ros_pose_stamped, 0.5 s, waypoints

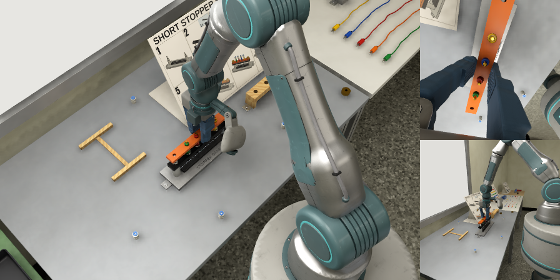R 491 -55 109, -1 0 -100, -99 -10 1, 25. Camera -98 416 1187, 43 -36 -82, -64 -77 0
pose: {position: {x: 0.4910, y: -0.0546, z: 0.1089}, orientation: {x: 0.743, y: -0.670, z: -0.001, w: 0.003}}
gripper: {position: 0.0251}

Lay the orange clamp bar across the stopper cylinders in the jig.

pose: {position: {x: 0.4909, y: -0.0546, z: 0.1024}, orientation: {x: 0.743, y: -0.670, z: -0.001, w: 0.003}}
gripper: {position: 0.0002}
